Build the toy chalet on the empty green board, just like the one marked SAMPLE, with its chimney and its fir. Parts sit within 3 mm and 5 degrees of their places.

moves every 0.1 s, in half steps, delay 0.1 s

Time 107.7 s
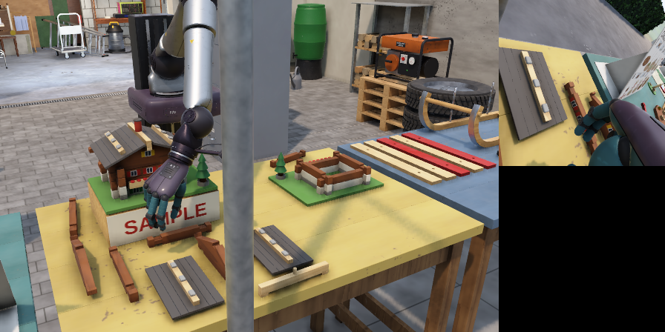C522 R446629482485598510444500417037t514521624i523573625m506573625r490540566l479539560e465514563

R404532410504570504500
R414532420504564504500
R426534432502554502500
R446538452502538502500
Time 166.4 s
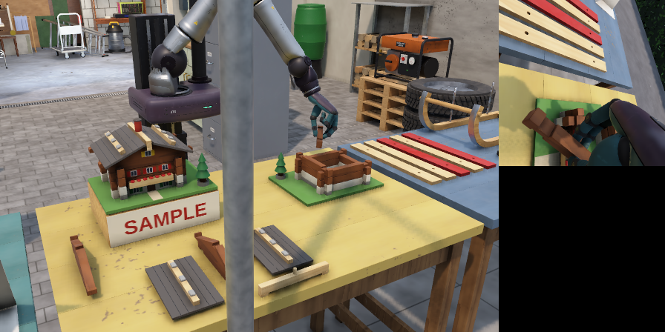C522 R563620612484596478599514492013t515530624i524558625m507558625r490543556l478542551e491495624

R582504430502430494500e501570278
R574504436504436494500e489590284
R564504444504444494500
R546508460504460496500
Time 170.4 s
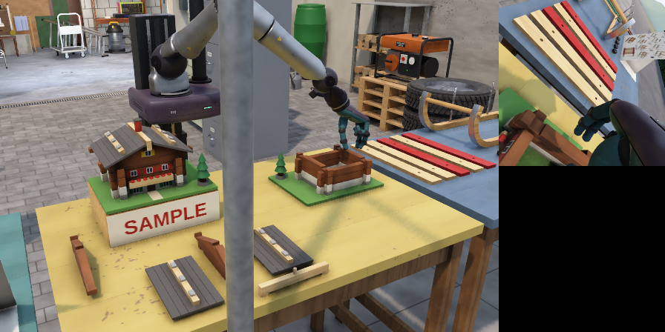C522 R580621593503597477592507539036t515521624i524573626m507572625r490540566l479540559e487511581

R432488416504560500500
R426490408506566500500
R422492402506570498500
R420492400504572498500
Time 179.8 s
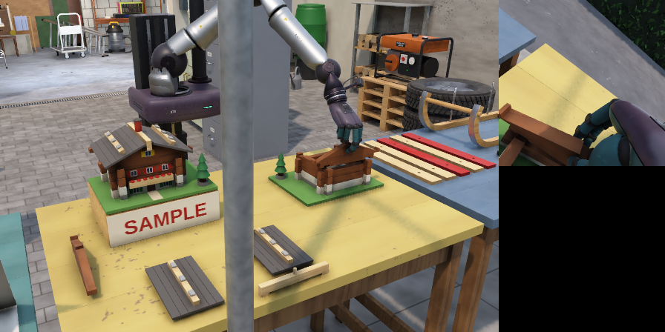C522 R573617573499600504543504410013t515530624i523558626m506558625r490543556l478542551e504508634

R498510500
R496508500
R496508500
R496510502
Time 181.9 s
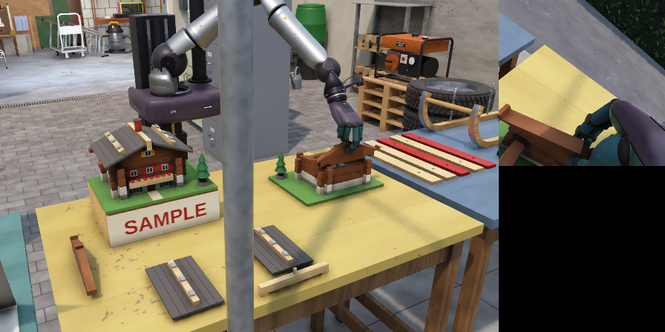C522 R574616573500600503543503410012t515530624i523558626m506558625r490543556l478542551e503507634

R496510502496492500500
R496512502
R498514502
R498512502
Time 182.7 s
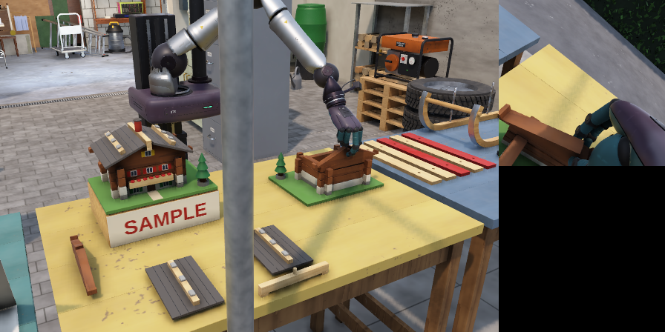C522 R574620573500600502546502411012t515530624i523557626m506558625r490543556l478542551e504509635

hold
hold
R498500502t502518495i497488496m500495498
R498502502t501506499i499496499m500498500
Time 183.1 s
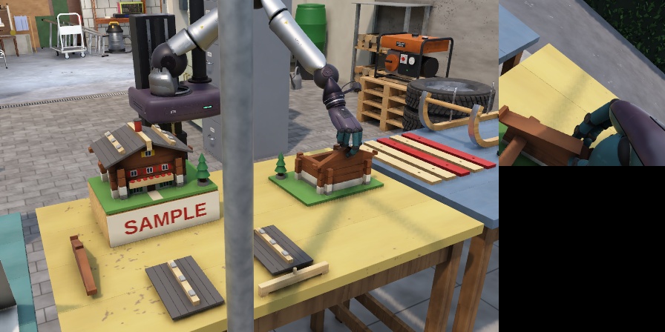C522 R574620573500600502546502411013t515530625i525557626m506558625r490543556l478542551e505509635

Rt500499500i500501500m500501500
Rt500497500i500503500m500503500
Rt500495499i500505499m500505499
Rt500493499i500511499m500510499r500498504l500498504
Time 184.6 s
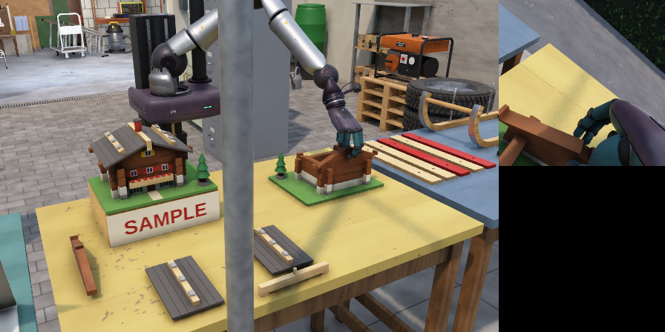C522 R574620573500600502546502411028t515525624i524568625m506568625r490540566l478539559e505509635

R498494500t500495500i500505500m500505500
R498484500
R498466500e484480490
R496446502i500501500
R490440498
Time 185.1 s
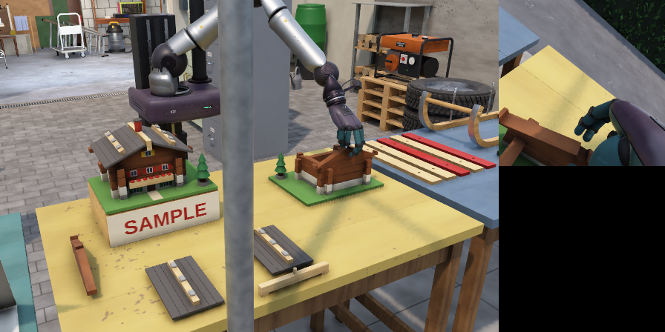C522 R574616573500600502546502411037t514521624i524573625m506573625r490540566l479539560e502507634

R484448492500504500500
R466466482500508502500
R444484468500514502500
R420496452498520504500
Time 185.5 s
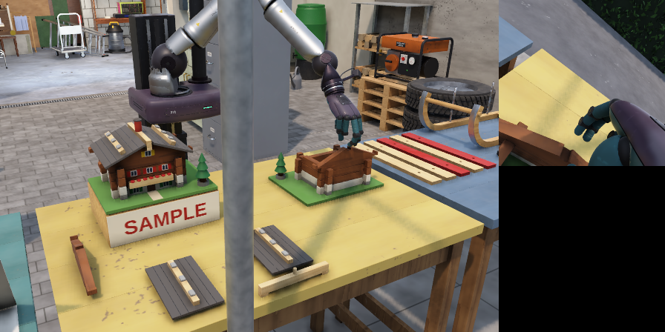C522 R569609570499600502543502410037t514521624i524573625m506573625r490540566l479539560e498502633

R398504438498526504500
R386508431498530504500
R378510427498532504500
R376510427498534504500
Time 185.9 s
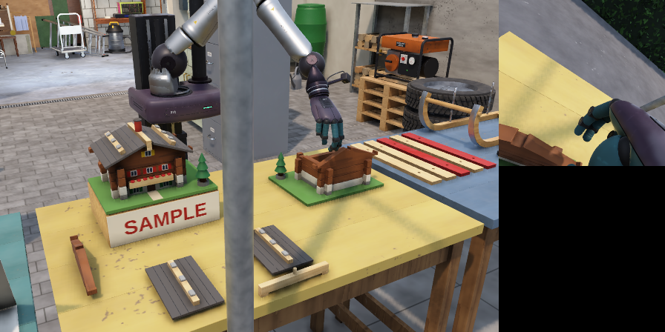C522 R549611558497600501525502403037t514521624i524573625m506573625r490540566l479539560e496500632

R376510427498534504500
R376510427498532506500
R376510425498532506500
R376510425498532506500
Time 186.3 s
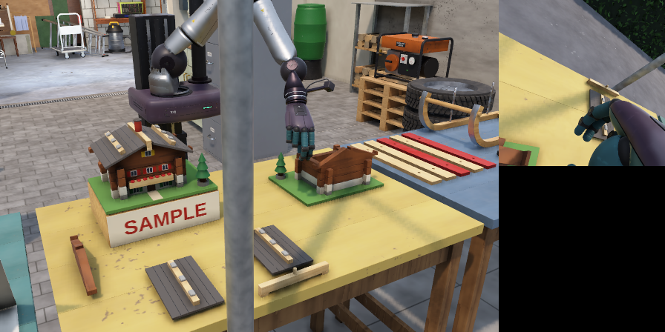C522 R531613547495600501509501400037t514521624i524573625m506573625r490540566l479539560e496499629

R376512425500532504500
R376512427500532504500
R376512427500532506500
R376510427500534506500
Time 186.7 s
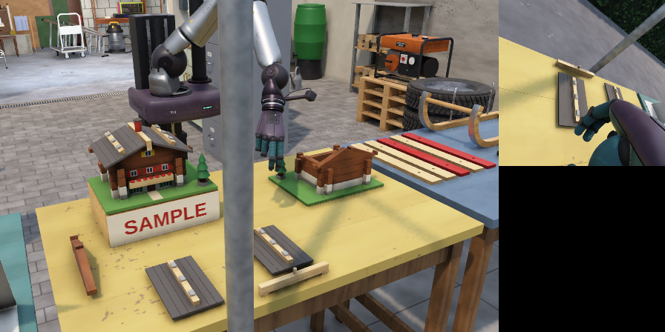C522 R511615535492600502490501400037t514521624i524573625m506573625r490540566l479539560e496500621

R376510427500534506500
R376512425500534504500
R376512425500532504500
R376510425500532504500
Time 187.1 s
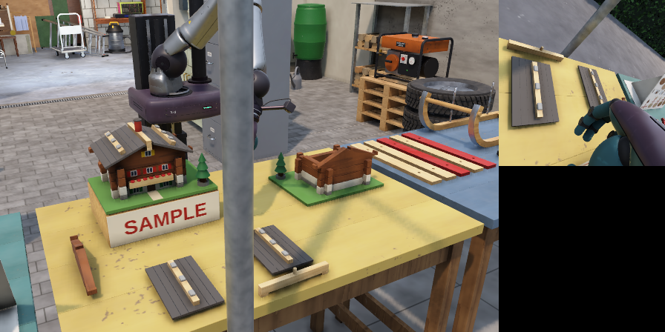C522 R488617521490599505469501405037t514521624i524573625m506573625r490540566l479539560e496502610

R376510425500532506500e484518416
R376510427500532506500e480520412
R376512425500532506500e476524410
R376512425502532504500e474528410
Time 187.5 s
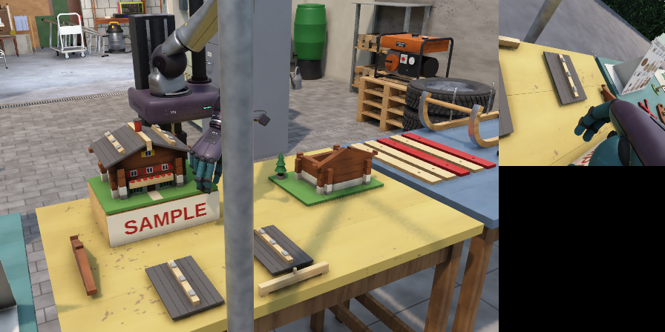C522 R467619509488599507452501412037t514521624i524573625m506573625r490540566l479539560e492505596

R374512425502532504500e470532408
R376512425502532504500e464536408
R376514427502532504500
R376516427502532504500
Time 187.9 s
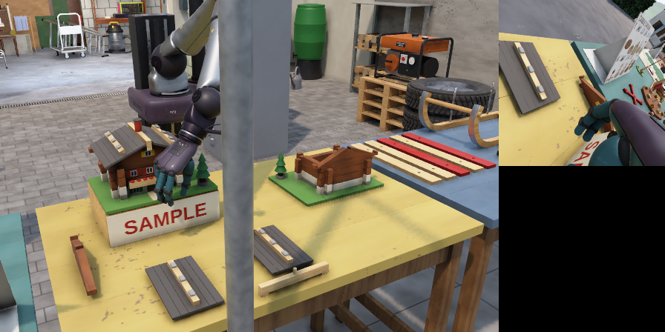C522 R449621498487599511438501421037t514521624i524573625m506573625r490540566l479539560e486511580

R376516427502532504500
R376516427502532504500
R376518427502532504500
R376518427502532504500
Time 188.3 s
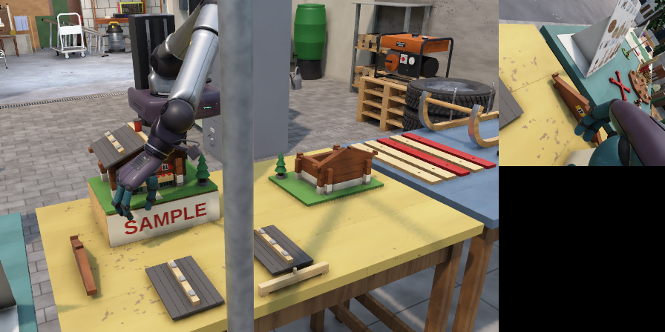C522 R426624484488598515423500436037t514521624i524573625m506573625r490540566l479539560e477519565

R378518427502532504500
R388518433502530502500
R402520442502526502500
R426522456502520502500
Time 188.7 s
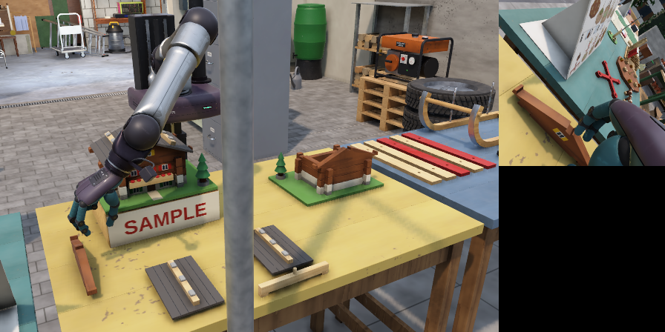C522 R409627474489598519414500449037t514521624i524573625m506573625r490540566l479539560e464531553

R452526472500512502500
R474526486
R488524496
R496516500
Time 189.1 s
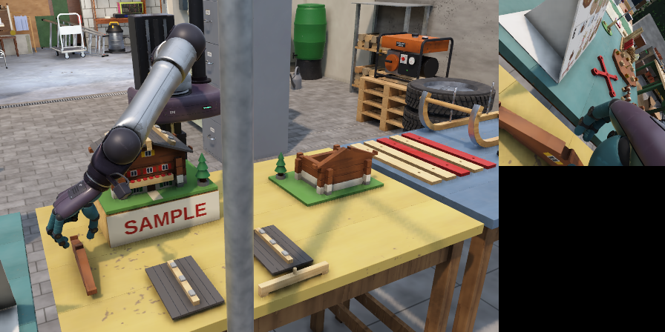C522 R403632471489597520412500453037t514521624i524573625m506573625r490540566l479539560e459537549

hold
hold
hold
hold
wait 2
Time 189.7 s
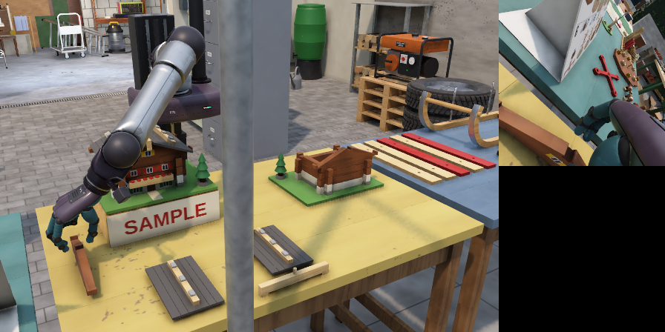C522 R403633471489597519412500453037t514521624i524573625m506573625r490540566l479539560e459538549

R502500504
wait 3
R500498502
hold
hold
R500510502t501505500i500496500m500495500
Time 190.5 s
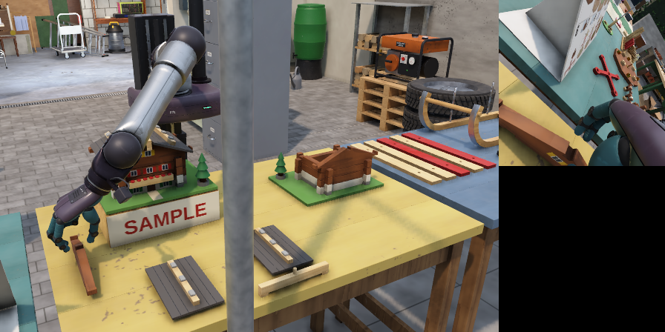C522 R403633471489597519412500453037t514521624i524573625m506573625r490540566l479539560e459538549

R500520500
R500530502i500496500
R500530502t500504500i500496500m500495500
R500526502i500496500m500495500
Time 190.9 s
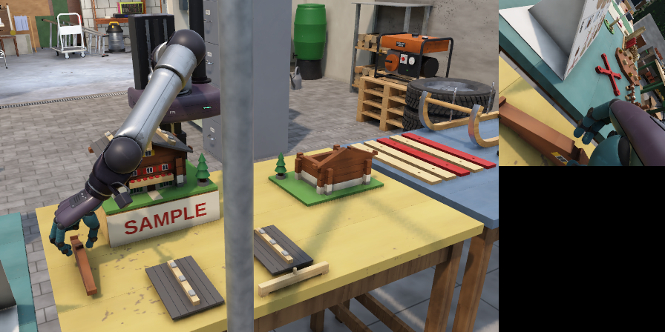C522 R403638471489597520412500453025t515526624i524567625m506566625r490540566l479539560e459541548

R500518502t500503500i500496500
R500510500t500503500i500496500m500495500
R500504502t500503500i500496500m500495500
Rt500504500i500496500m500495500
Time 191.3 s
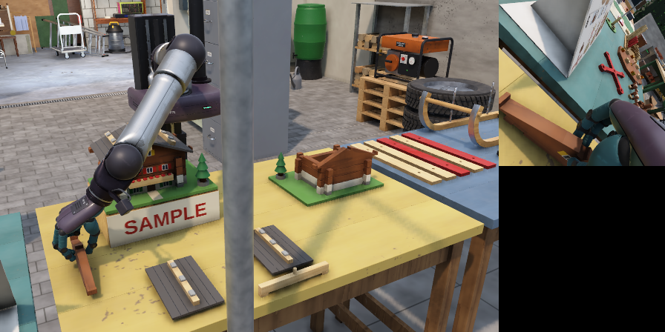C522 R403640471489597519412500453018t515529624i524563625m506561625r490540566l479539560e459543547

Rt500504500i500496500m500498500
Rt500499500i500496500m500501500
Ri500495500
Rt500508498i499497499m500495498l500500499
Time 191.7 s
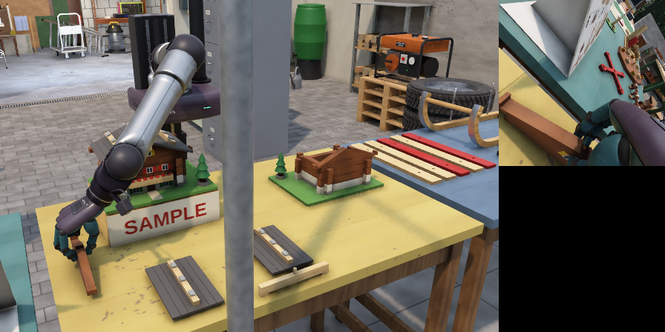C522 R403640471489598519412500453017t515529625i524560626m506561626r490540566l479539560e459543547

Rt501519494i499494497m500491496r500500497l500500497
R500494502t502526491i498492496m499488495l501500497
R500484502t502523492i498491496r500500497
R500464502i498490496m499489495r500500497l501501497
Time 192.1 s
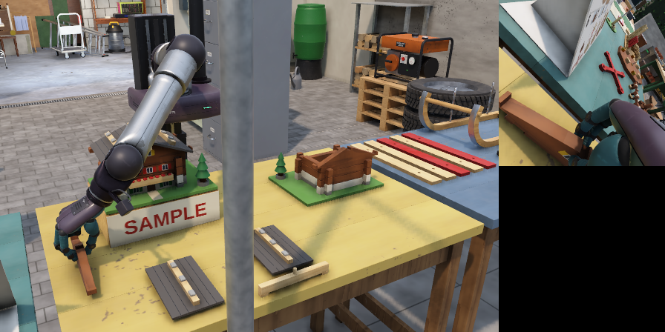C522 R403639471489597520412500453013t515532624i523560625m506559625r490540563l479539557e459543548

R500440502
R500416502r500500497
R498400502r500500497l500500498
R498390502
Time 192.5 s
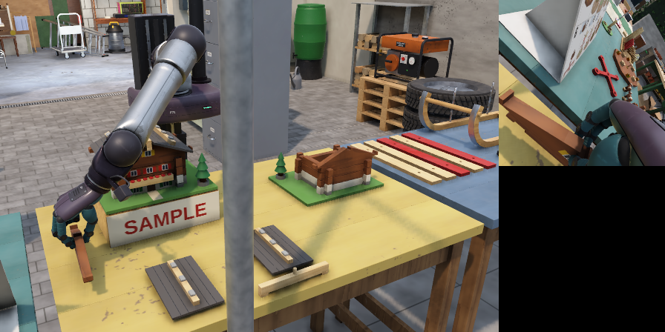C522 R403628471489598519412500453012t515532624i523560625m506559625r490540560l479540554e459535550

R498386502r500501497l500500498
R500384504
R504384506
R514384514502496500500r499501499l500501499
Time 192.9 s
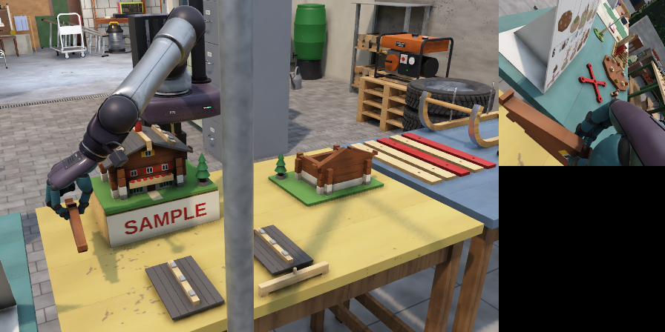C522 R404609471489598519412500453012t515532624i523560625m506559625r491541557l479540552e459524554

R532386528502492500500
R552390546500486500500
R568394562500480500500r500501499l500501499
R580402572500476500500
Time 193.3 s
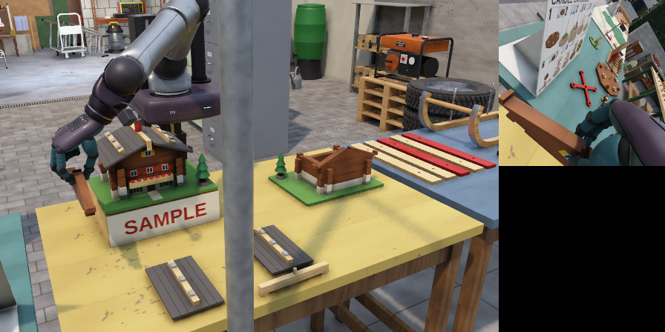C522 R412589478488598518416499446012t515532624i523560625m506559625r490542556l478541551e463510565

R586410578500474500500
R592420582502474500500
R596430586502472500500
R600440590502472500500
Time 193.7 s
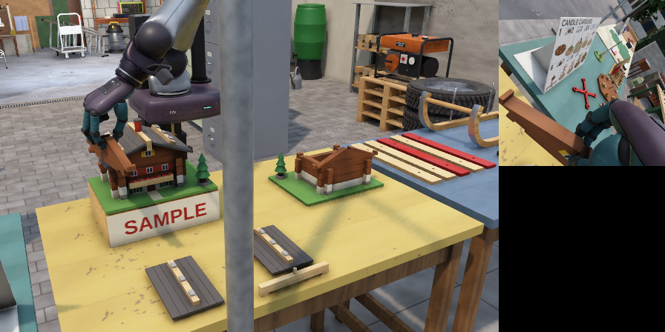C522 R428576491485597516426499433012t515532624i523560625m506559625r490542556l478542551e469495583

R602452592500470500500
R604462594500468500500
R606472596500468498500
R608482595502468500500
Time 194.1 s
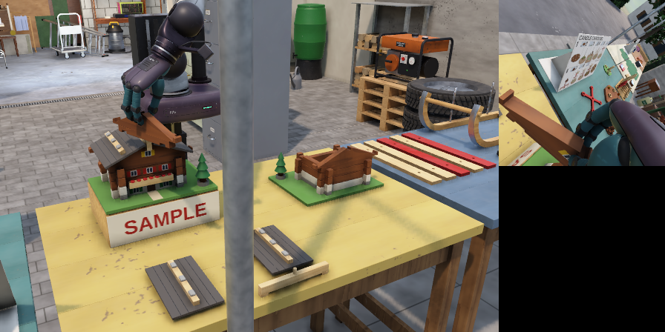C522 R444570504482598513437499422012t515532624i523560625m506559625r490542556l478542551e469485603

R608494595502468500500
R608506595502468500500
R608516595502468500500
R606524596502468500500
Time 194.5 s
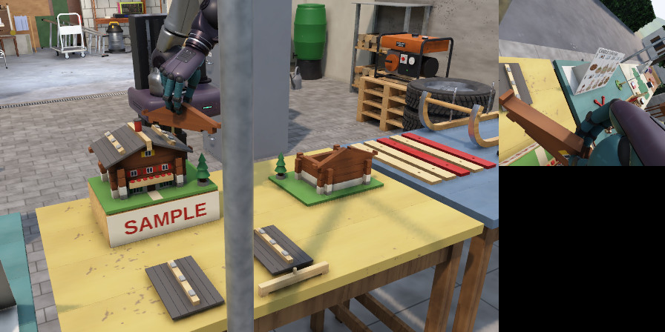C522 R463570519480597510453499412012t515532624i523560625m506559625r490542556l478542551e464480617

R606530596500468500500
R606534594500468498500
R604536594500468498500
R604538594502468498500
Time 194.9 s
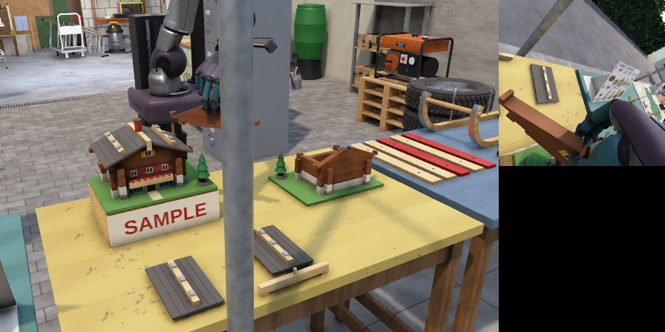C522 R483576536478598505472499404012t515532624i523560625m506559625r490542556l478542551e462478625

R602538594502470500500
R604540594502470500500
R604540594500470500500
R602540594500468498500
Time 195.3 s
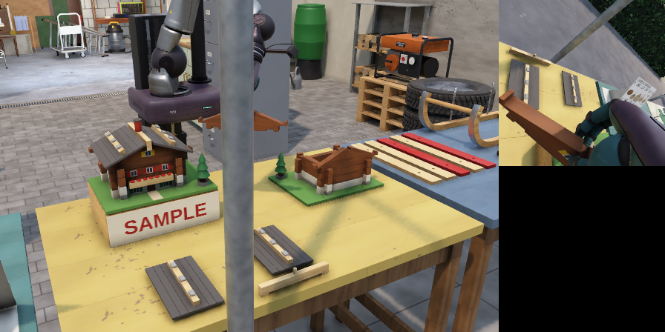C522 R499582550477597502487499401012t515532624i523560625m506559625r490542556l478542551e464479630

R602538594500468498500
R602538594500468498500
R604538594500468500500t501521493i499490497m500489495r500501500
R604540594502468500500
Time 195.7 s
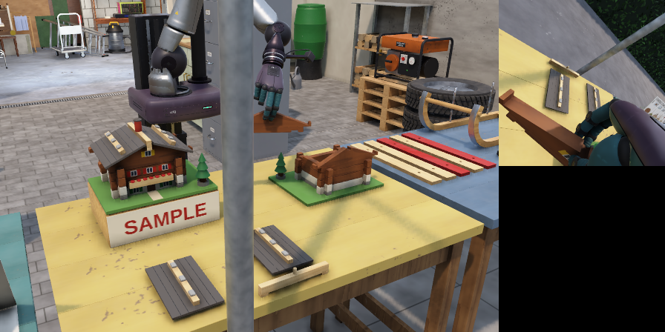C522 R519590566478597497508499400012t515532624i523560625m506559625r490543556l478542551e470481635

R602540594502468500500
R602540592502470498500
R602540594500470498500
R602540594500468498500
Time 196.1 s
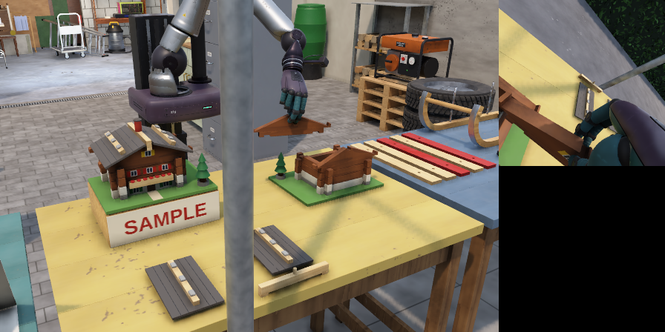C522 R535596579478597494523500403012t515532624i524560625m506559625r490543556l478542551e478486639

R602540594500468498500
R598542588500470500500
R588548580500474500500
R570554564500478500500
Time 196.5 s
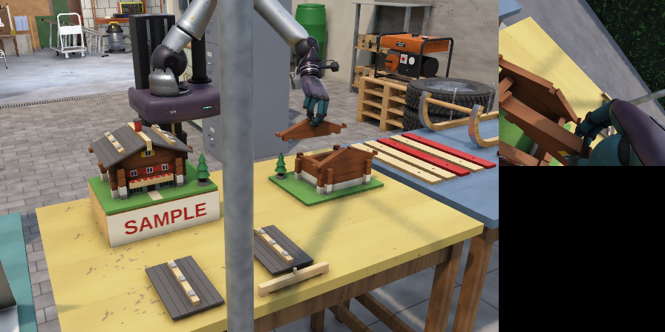C522 R552603594479597490540499408012t515532624i524560625m506559625r490543556l478542551e487493645

R548556544502484498500
R526550526
R510536512
R502522506
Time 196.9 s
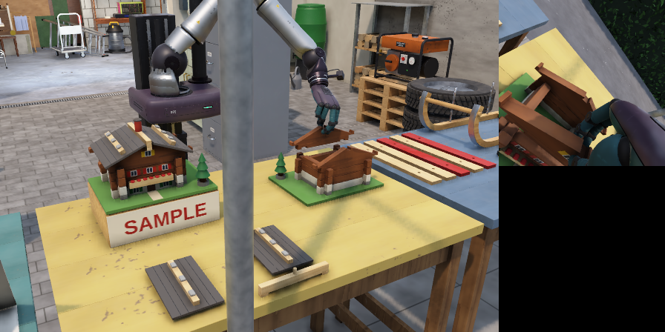C522 R559613599480597490546500411012t515532624i524560625m506559625r490543556l478542551e493499647

hold
R498502500
hold
hold
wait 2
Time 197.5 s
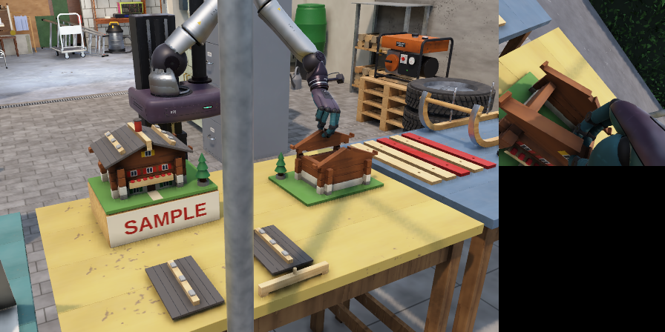C522 R559614599481598490546500411012t515532624i524560625m506559625r490543556l478542551e494500648

R496498498
R494498498
hold
R496498500
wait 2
R498502502498498502500
R496508502498496502500
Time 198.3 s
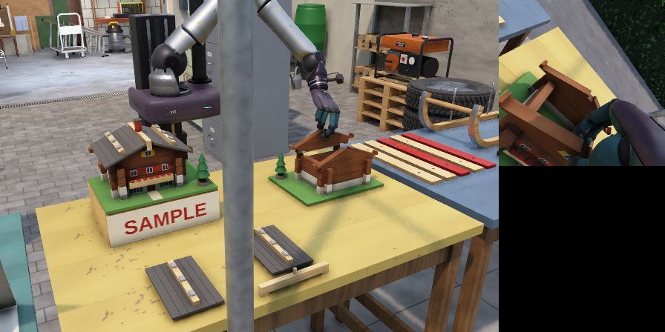C522 R559614599481598490546500411012t515532624i524560625m506559625r490543556l478542551e494500648

R496514502
R496518500
R498518500
R498514500
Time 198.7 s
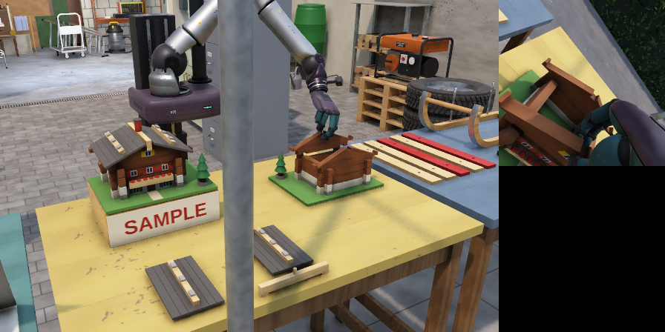C522 R559616599480597489548500412012t515532624i524560625m506559625r490543556l478542551e495502649

R498512500
R498508500
R498506500
hold
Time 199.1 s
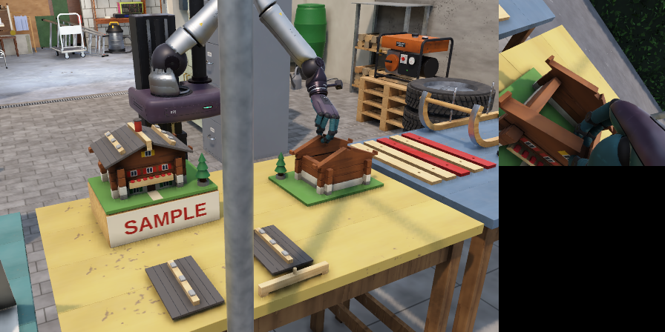C522 R559619599480597489548500412012t515532624i524560625m506559625r490543556l478542551e496503649

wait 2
R496500500t502516495i499493497m499491496
R496502500t500506499i500498499m500497499
Rt500499500i500501500m500501500
Rt500497500i500503500m500503500
Rt500495500i500505500m500505500
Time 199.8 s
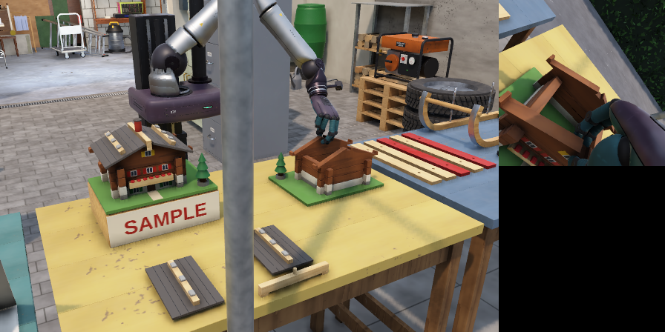C522 R559619599480597489548500412016t515530624i524561625m506561625r490543556l478542551e497503649

R498500502t500494500i500507500m500508500r500498503l500498504
Rt500497500m500506500r500498506l500499503
Rr500499504l501498506
Rr500499503l501499503
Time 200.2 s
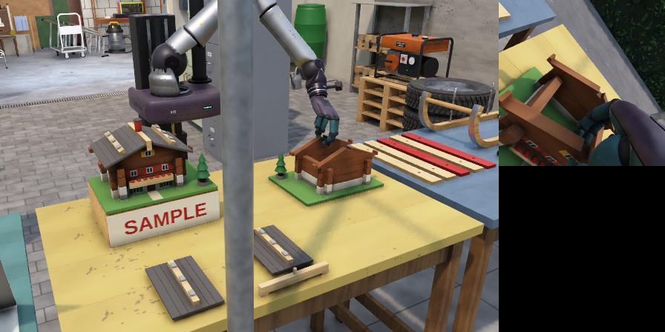C522 R559620599480597489548500412028t515525624i524568625m506568625r490541561l478540554e497503649

R498496500t500497500i500503500m500503500r500500502l500500502
R498488500l500500502
R498478500t500498500m500502500r500500502
R496458500t500499500r500500502e482474484
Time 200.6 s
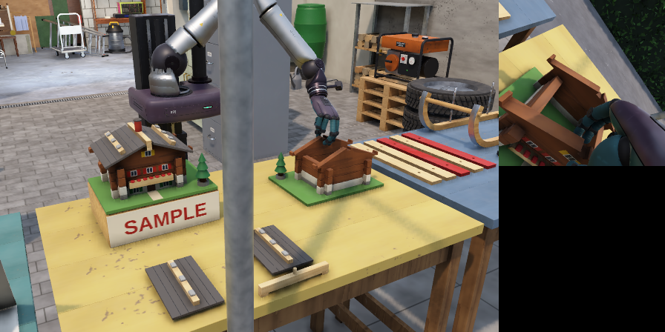C522 R559619599480597489548500412032t515523624i524570625m506571625r490541562l478540557e496503649

R496444498r500500502l500500502
R494446488r500500502
R492460474
R486478448502500498500
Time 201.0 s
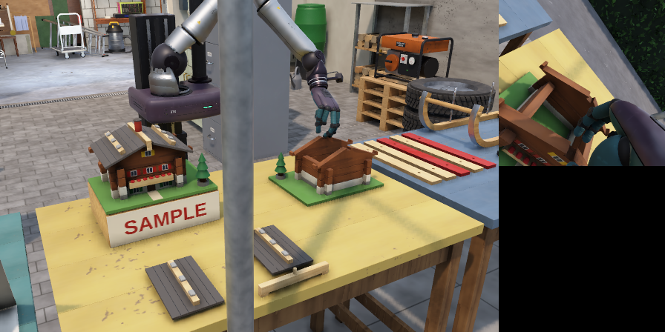C522 R558611599480597489548499412033t515523624i524571625m506571625r490541565l478539559e492497646

R480490422r500499501
R472498394502500496500
R467506376502500494500
R463512366502500494500
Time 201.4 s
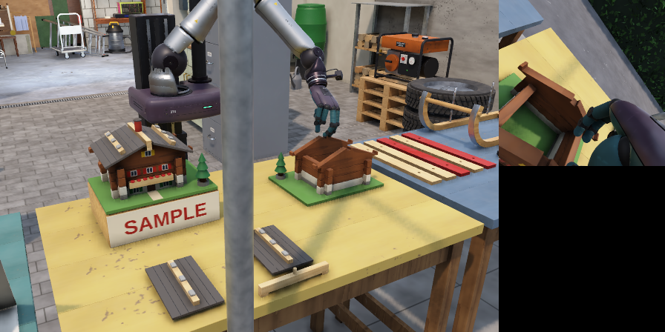C522 R555609583482598490548500412033t515523624i524571625m506571625r490540566l478540559e492496639

R463516364504500494500
R463520362504500494500
R463522362504500494500
R463524362502500494500
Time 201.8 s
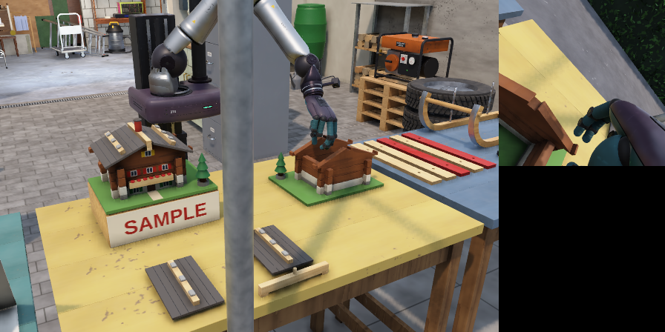C522 R549613560485599492548501412033t515523624i524571625m506571625r490540566l478540559e494497626

R463524362502500494500
R463526364502498492500
R463524364502500492500
R463526364502500492500
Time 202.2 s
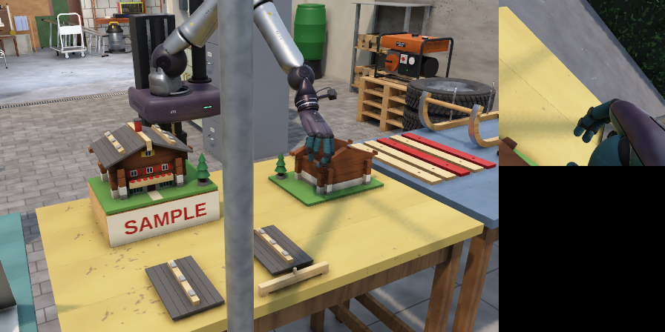C522 R543618537488599494548500412033t515523624i524571625m506571625r490540566l478540559e495501610

R463524364502500494500
R463526362502500494500
R463524362502500494500
R463526362502500492500
